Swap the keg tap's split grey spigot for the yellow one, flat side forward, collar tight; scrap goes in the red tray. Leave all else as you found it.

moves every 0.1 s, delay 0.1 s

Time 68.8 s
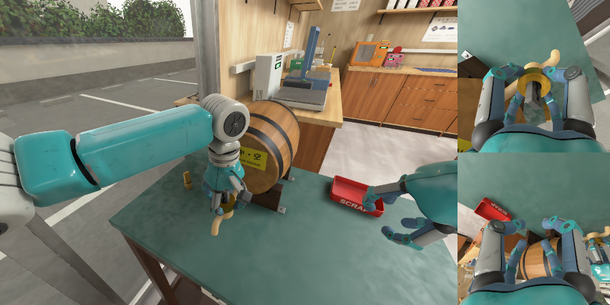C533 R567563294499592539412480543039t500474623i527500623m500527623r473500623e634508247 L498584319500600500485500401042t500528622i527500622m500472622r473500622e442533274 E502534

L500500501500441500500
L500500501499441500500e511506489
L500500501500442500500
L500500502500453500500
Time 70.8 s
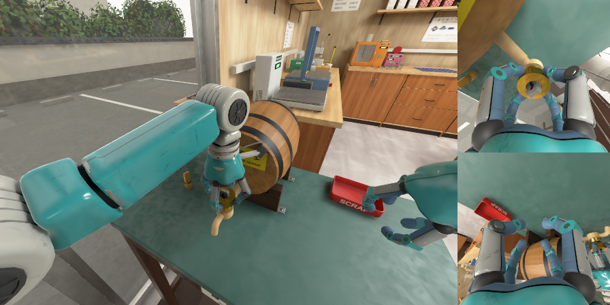C533 R567563294499592539412480543039t500474623i527500623m500527623r473500623e634508247 L498578319500600500591500459042t500528622i527500622m500472622r473500622e449537267 E502534

L500478502i465499479m501534480r534499480
L498478501500501500500i465499479m501534480r534498480
L489480503502508499500i465498479m501534480r534498480
R497501501 L478484505504516499500i465498479m501534480r534498480e475502506
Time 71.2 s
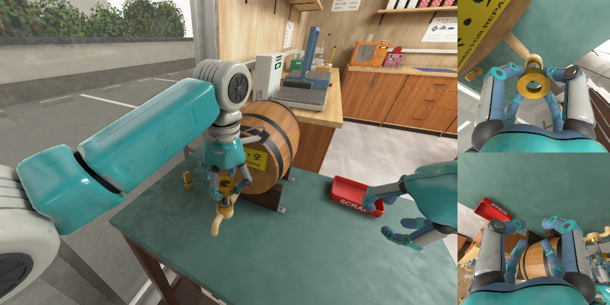C533 R567563294499592539412480543039t500474623i527500623m500527623r473500623e634508247 L498568319500600500590500457042t500528622i527500622m500472622r473500622e447536269 E502534

R488499499499500501500 L466492507507524499500i465498479m501534480r534498480
R476497498499499502500 L459498508509530499500i465498479m501534480r534498480
R463495498499499503500 L457503509509533501500i465498479m501534480r534498480
R452494500498499503500 L457507508509533502500i465498479m501534480r534498480
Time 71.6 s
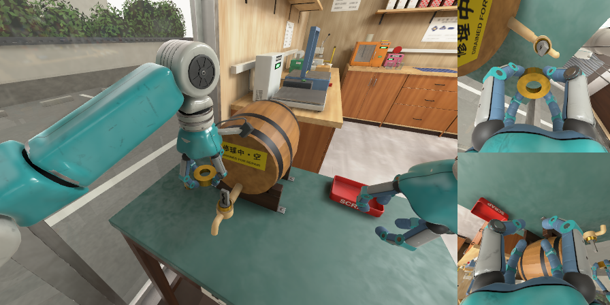C533 R560562293497592538412479543039t500474623i527500623m500527623r473500623e629513252 L483565322504599511568506427042t500528622i527500622m500472622r473500622e429538270 E502534

R448495505498499503500 L460512508507533503500i465498479m501534480r534498480
R448497511498499504500 L464519508505533504500i465498479m501534480r534498480
R449498515498499504500 L471527507502533505500i465498479m501534480r534498480
R450499519498499504500 L477536505498533507500i465498479m501534480r534498480
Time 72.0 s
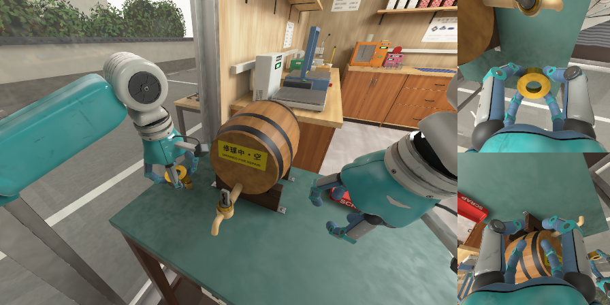C533 R538559296491593536413475542039t500474623i527500623m500527623r473500623e611521265 L468571326506598518525516405042t500528622i527500622m500472622r473500622e412537268 E502534

R450500522498499504500 L484544505494531507500i465498479m501534480r534498480
R451502525498499504500 L490549504492529506500i465498479m501534480r534498480
R454505526498499504500 L494550503491525505500i465498479m501534480r534498480
R456508526498500504500 L496550502492520504500i465498479m501534480r534498480
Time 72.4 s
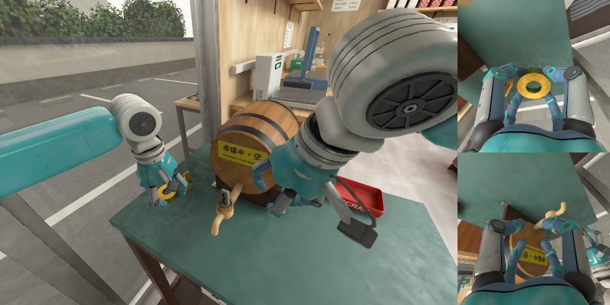C533 R515560306484593532414471542039t500474623i527500623m500527623r473500623e592523274 L461592327501600505476505403042t500528622i527500622m500472622r473500622e412535270 E502534

R463512522499500504500 L498544501494514502500i465498479m501534480r534498480
R471515518500499503500 L498536501496509501500i465498479m501534480r534498480
R481516513500499502500 L499526501498505501500i465498479m501534480r534498480
R490513508 L500518500i465498479m501534480r534498480
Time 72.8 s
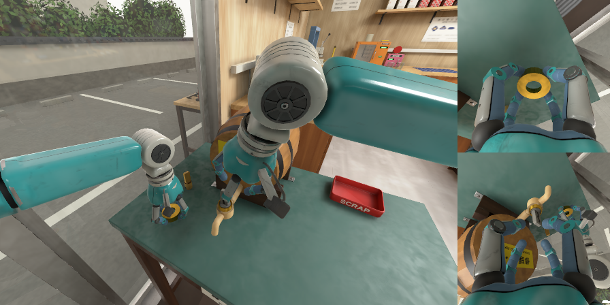C533 R503564314481593531415468542039t500474623i527500623m500527623r473500623e581524277 L460607327499600498462498408042t500528622i527500622m500472622r473500622e419535272 E502534

R496509504 L500510501i465498479m501534480r534498480
Li465498479m501534480r534498480
Li465498479m501534480r534498480
R499501501 Li465498479m501534480r534498480
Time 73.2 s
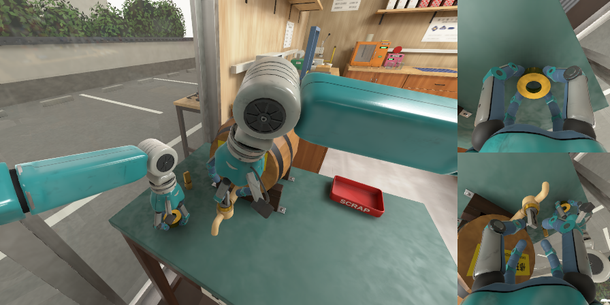C533 R501567315480593531415468542039t500474623i527500623m500527623r473500623e580524277 L461610327499600498461498408042t500528622i527500622m500472622r473500622e421535272 E502534

Li465498479m501534480r534498480
Li465498479m501534480r534498480
L499502500i465498479m501534480r534498480
L499504500i465498479m501534480r534498480
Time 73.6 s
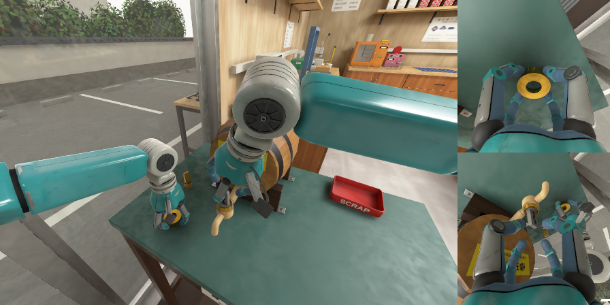C533 R501567315480593531415468542039t500474623i527500623m500527623r473500623e580524277 L461610327499600498461498408042t500528622i527500622m500472622r473500622e420535272 E502534

L499506501i465498479m501534480r534498480
L500507501i465498479m501534480r534497480
L500506501i465497479m501534480r534497480
L499506501i465497479m501534480r534497480
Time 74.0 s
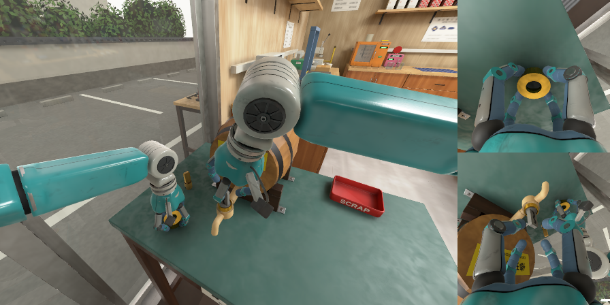C533 R501567315480593531415468542039t500474623i527500623m500527623r473500623e580524277 L461612327499600498461498408042t500528622i527500622m500472622r473500622e422535272 E502534

L499507501i465497479m501534481r534497481
L499501501i466497480m502534482r534497481
Li466497480m502534482r534497481
Li465497480m502534481r534497481
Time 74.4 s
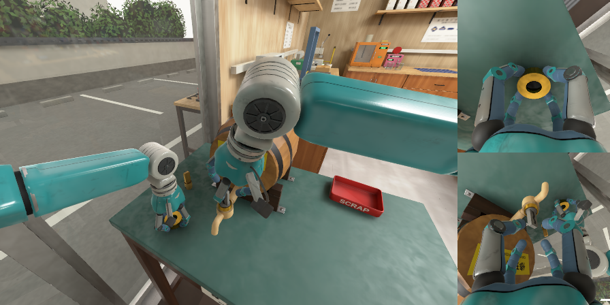C533 R501567315480593531415468542039t500474623i527500623m500527623r473500623e580524277 L460612327499600499461498408042t500528622i527500622m500472622r473500622e422535272 E502534

Li465497480m502534481r534497481
Li465497480m502534481r534497481
Li465497480m502534481r534497481
R499504502 Li465497480m502534481r534497481
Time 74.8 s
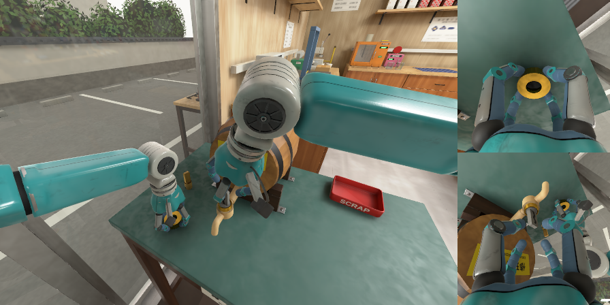C533 R501567315480593531415468542039t500474623i527500623m500527623r473500623e580524277 L460612327499600499461498408042t500528622i527500622m500472622r473500622e422535272 E502534

R498509503500501500500 Li465497480m502534481r534497481
R497515504499502500500 Li465497480m502534481r534497481
R495520505 Li465497480m502534481r534497481
R494521506 Li465497479m502534480r534497481
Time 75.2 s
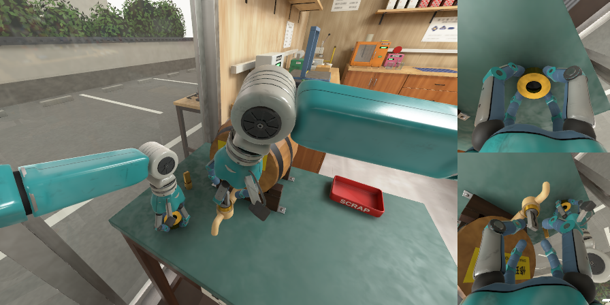C533 R500571316481593531416468543039t500474623i527500623m500527623r473500623e578526276 L460612327499600498461498408042t500528622i527500622m500472622r473500622e422535272 E502534

R495519506 Li465497479m502534480r534497481
R497515506 Li465497479m502534480r534497481
R497510504 Li465497479m502534480r534497481
R498507503 Li465497479m502534480r534497481
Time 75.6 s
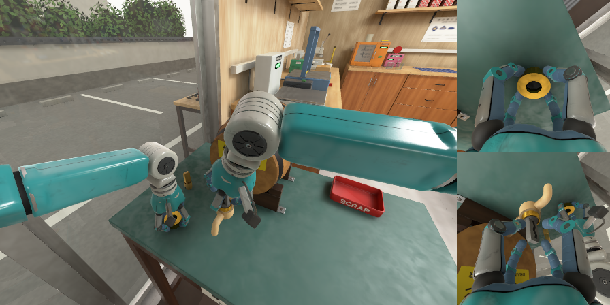C533 R499578318481593531416468544039t500474623i527500623m500527623r473500623e576527275 L461612327499600498461498408042t500528622i527500622m500472622r473500622e422535272 E502534

Li465497479m502534480r534497481
Li465497479m502534480r534497481
Li465497479m502534480r534497481
Li465497479m502534480r534497481
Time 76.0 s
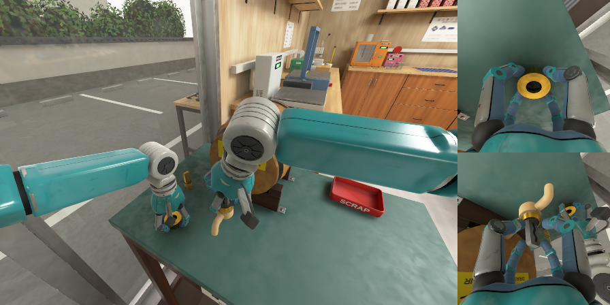C533 R499579319480593531416468543039t500474623i527500623m500527623r473500623e575527275 L460612327499600498461498408042t500528622i527500622m500472622r473500622e422535272 E502534

Li465497479m502534480r534497481
Li465497479m502534480r534497481
R500502502 Li465497479m502534480r534497481
Li465497479m502534480r534497481
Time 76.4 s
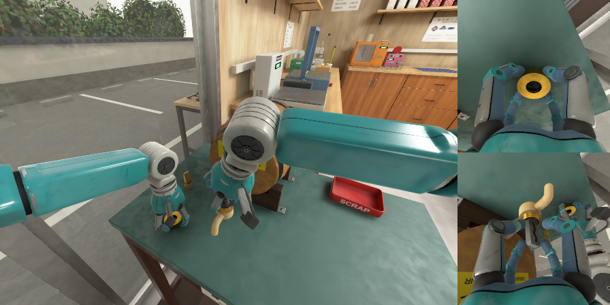C533 R499579319480593531416468543039t500474623i527500623m500527623r473500623e575527275 L460612327499600498461498408042t500528622i527500622m500472622r473500622e422535272 E502534

R500502502 Li465497479m502534480r534497481
Li465497479m502534480r534497481
Li465497479m502534480r534497481
Rt500502500i497500500m500497500r502500500 Lt500480491i469498483m502530484r529498485
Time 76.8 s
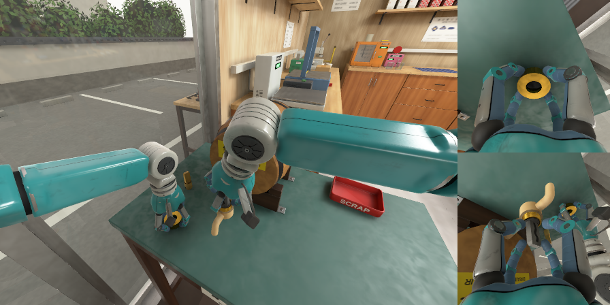C533 R499579319480593531416468543039t500474623i527500623m500527623r473500623e576527275 L461612327499600498461498408042t500528622i527500622m500472622r473500622e422535272 E502534

Rt500504500i495500500m500495500r505500500 Lt500491497i486499495m501514495r513499495
R500501501500499500500t500504500i495500500m500495500 Lt500501500i500500501m500500501r500500501
Rt500504500i495500500m500495500r505500500 Lt500502500i502500500m500498500r498500500
R499502501t500504500i495500500m500495500r505500500 Lt500503500i502500500m500497500r497500500
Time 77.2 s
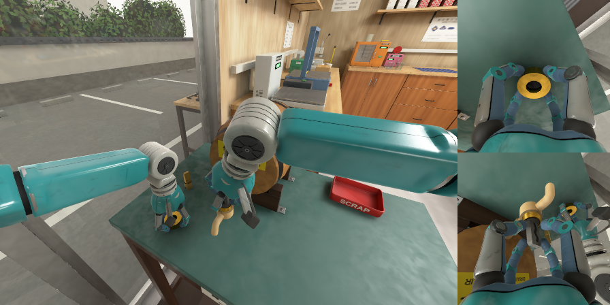C533 R499579319480593531415468543032t500477623i523500623m500523623r477500623e576527275 L461612327499600499461498408045t500530622i529500623m500471622r471500623e422535272 E502534

Rt500504500i495500500m500495500r505500500 L500495500501500499500t500503500i503500500m500496500r497500500
Rt500504500i494500500m500494500r505500500 L500484500501501499500i503500500r497500500
Rt500504500i494500500m500494500r505500500 L499471501503504499500t500501500
Rt500504500i494500500m500494500r505500500 L499462501506507499500t500501500i503500500m500498500r497500500
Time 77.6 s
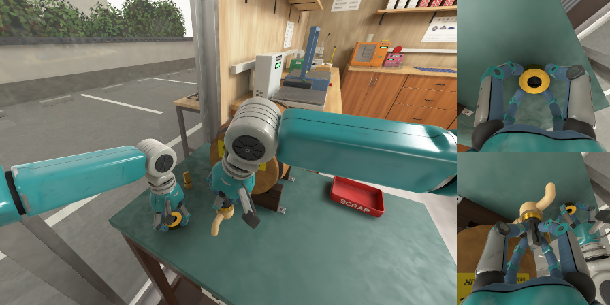C533 R499579319480593531415468543022t500482623i517500624m500517624r482500623e576527275 L461607327500600500460500408052t500533622i532500623m500468622r468500623e417535271 E502534

Rt500499500i494500500m500494500r505500500 L499459506509509498500t500502500i503500500m500498500
Ri494500500m500499499r506500500 L499460514511510498500m500497500r498500500
Ri494500500r506500500 L501468526512512498500r498500500
R500501501i499500499r506500500 L502478537513512499500
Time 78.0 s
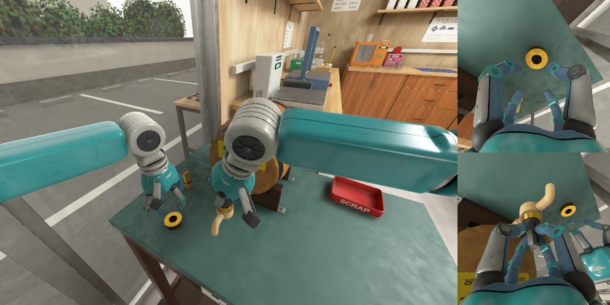C533 R499579319480593531415468543019t500481623i511500624m500514624r488500624e576527275 L461589331503599515448514416056t500535622i535500623m500465623r466500623e408532273 E502534

R500497501r506500500 L502489543513511499500
R500491501500501500500t500505498i490500495m500491496r508500495 L502496545512511500500
R499481501t500511495i481500490m500484492r515500490 L503504539510509500500
R499474501m500484492 L503511531508507500500
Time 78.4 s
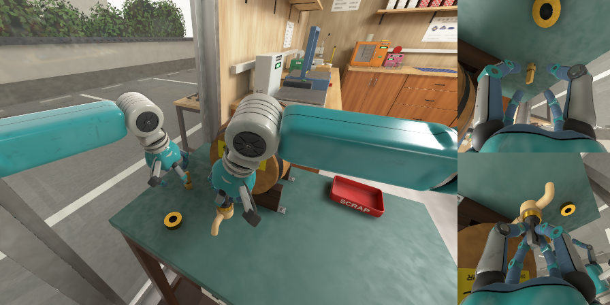C533 R499576319480593531416468543017t500482623i511500624m500513623r491500624e577526276 L462584349508595531435528430057t500535622i535500623m500464623r464500623e412527278 E502534

R509473497499503500500t500511495i480500489m500484491r517500489 L501515520506504500500
R521478491498507500500 L500514512504502500500
R536486485498510500500i480500488r516500490 L500510505
R547494480497511499500
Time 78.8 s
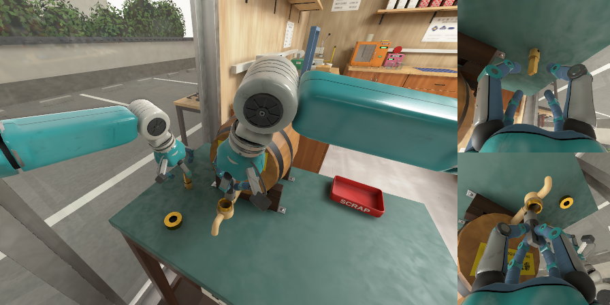C533 R505565316482593531419468549015t500483622i510500624m500512622r492500623e585525275 L463589357510592538431534436057t500535622i535500623m500464623r464500623e416527279 E502534

R553500479497511499500t500512494i478500486m500482490r518500488
R554504481498510500500t500514493i476500484m500480488r520500486
R555506488498511500500t500515491i474500481m500478486r522500484
R557507496497511499500t500512494i479500486m499483490r517500489
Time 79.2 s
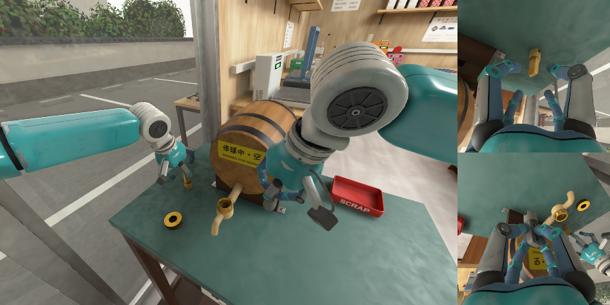C533 R529565307487594530428470563015t500483622i510500624m500512622r492500623e604527265 L463589357510592538431534436057t500535622i535500623m500464623r464500623e416527280 E502534

R557508506497511499500t500510495i480500488m499485492r515500491
R555508515498511499500m499485492
R554509521498511499500m499485492e529484486
R551509526498511499500
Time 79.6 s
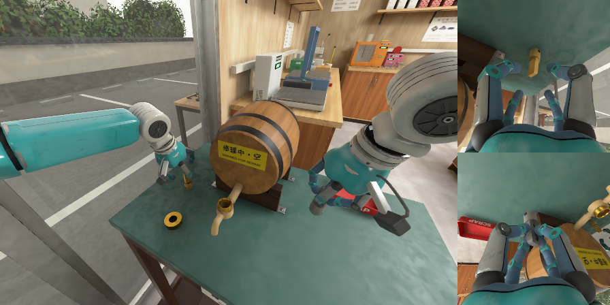C533 R553567310493596529439473575015t500483622i510500624m500512622r492500623e619522256 L463589357510592538431534436057t500535622i535500623m500464623r464500623e416527280 E502534

R550509531498511499500
R548509533498510499500
R547509535499510499500
R546510537499510499500i480500487m499485491
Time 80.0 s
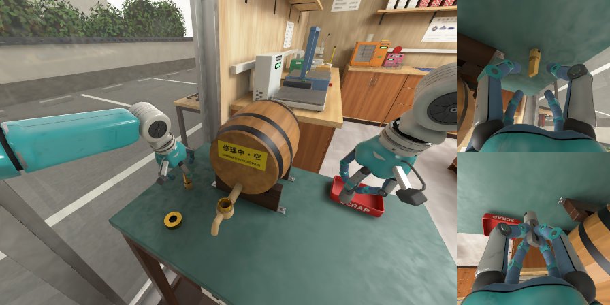C533 R575571323498596526452476584015t500483622i510500624m500512622r492500623e624517255 L463589357510592538431534436057t500535622i535500623m500464623r464500623e416527279 E502534

R544513537499510499500m499485492
R543515537499510499500t500511494i478499486m499484491
R543519536499510499500t500513493i476499484m499481489r518499489
R542523534499510499500t500515492i474499482m499479487r520499487
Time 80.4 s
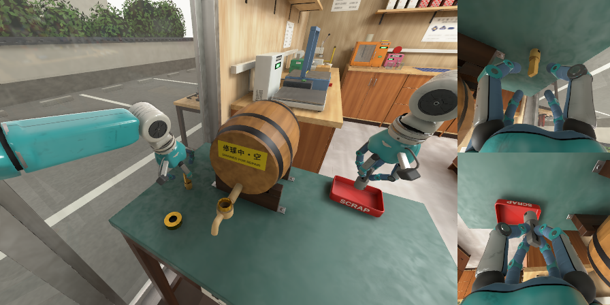C533 R595576338503597524464478591015t500483622i509500624m500512622r492500623e621516260 L463589357510592538431534436057t500535622i535500623m500464623r464500623e416527279 E502534

R534527527500509499500i473499480m498478486r521499486
R524529520500507499500m498478486r521499486
R513527512500505499500m498479486r521499486
R506521506500504499500m498479486r521499486
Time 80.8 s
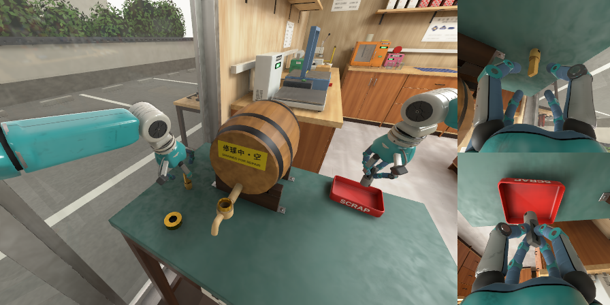C533 R609589348506597523476479595014t500483622i509500623m500511622r492500623e612517267 L463589357510592538431534436057t500535622i535500623m500464623r464500623e416527279 E502534

R502513502t500514492i475499482m498480488r519499488
Rt500511495i480499487m498485492r514499492
Ri480499487m498485492r514499492
Ri479499487m498485492r514499493
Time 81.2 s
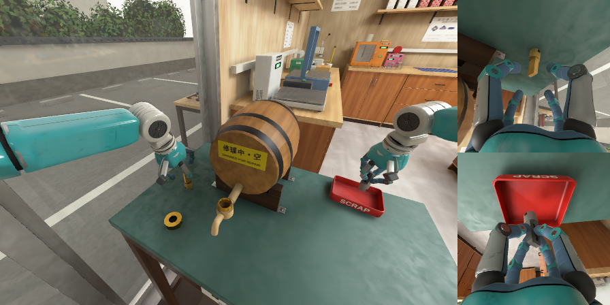C533 R610592348507597523478479595015t500483622i509500624m500512622r491500623e610518268 L463589357510592538431534436057t500535622i535500623m500464623r464500623e416527279 E502534

R499502501500500500500i479499486m497485491r514499492
R499503501500500501500i479499486m497485491r514499492
R499505501500500502500i479499486m497485491r514499491
R499506501499500503500i479499486m497485492r514499492
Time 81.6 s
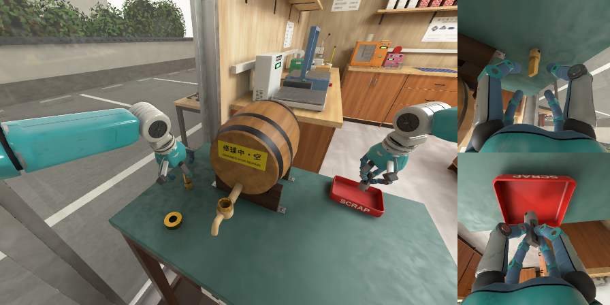C533 R610592348506597523478479595015t500483623i509500624m500512622r491500623e610518268 L463589357510592538431534436057t500535622i535500623m500464623r464500623e416527279 E502534

R499506502499500503500i479499486m497485492r514499492
R499506503499500503500i479499486m497485492r514499492
R499507502499500503500t499511494i479499486m497485491r514499492
R499507501i479499486m497485491r514499492
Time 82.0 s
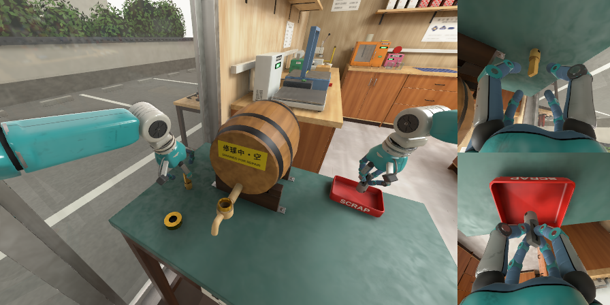C533 R609595349502598522479479596015t500483623i509500624m500512622r491500623e607519270 L463589357510592538431534436057t500535622i535500623m500464623r464500623e416527279 E502534

R499507500500500501500i479499486m497485492r514499492
R499507501t499511494i479499486m497485492r514499492
R499507501t499511494i479499486m497485492r514499492
R499506501t499511494i479499486m497485491r514499492
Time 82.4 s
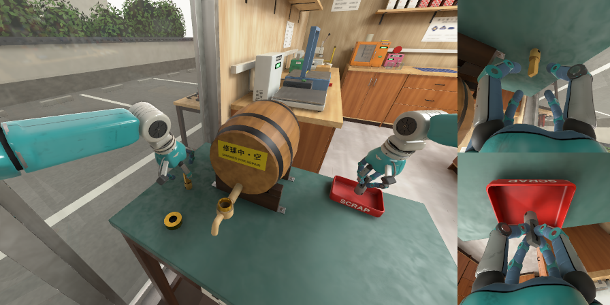C533 R609597349500598521479479596015t500483622i509500624m500512622r491500623e605519271 L463589357510592538431534436057t500535622i535500623m500464623r464500623e416527279 E502534

R500506501t499511494i479499486m497485491r514499492
R500507501t499511494i479499486m496485491r514499492
R499507501t499511494i479499486m496485492r514499492
R499507501t499511494i479499486m496485492r514499492
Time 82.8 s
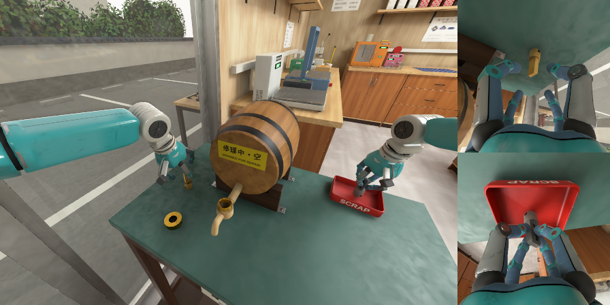C533 R609600349500598521479479596015t500483622i509500624m500512622r491500623e603520271 L463589357510592538431534436057t500535622i535500623m500464623r464500623e416527279 E502534

R499506501t499511494i479499486m496485492r514499492
R499506501t499511494i479499486m496485491r514499492
R499507501t499511494i479499486m496485491r514499492
R499501501t499513493i477499484m496483490r516499491
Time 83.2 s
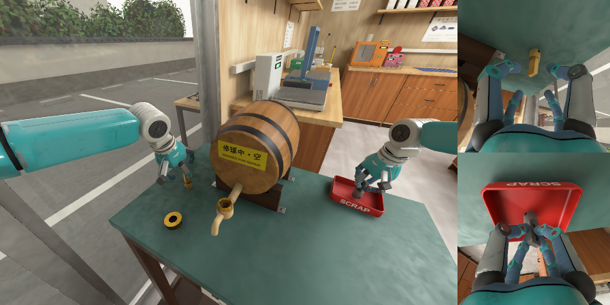C533 R609601349500598522479479595015t500483622i509500623m500512622r491500623e601520273 L463589357510592538431534436057t500535622i535500623m500464623r464500623e416527280 E502534

R500501500t499514493i476499483m496482489r517499490
Rt499514493i476499483m496482489r517499490
Rt499514493i476499483m496482489r517499490
Rt499513493i476499484m496482490r517499490
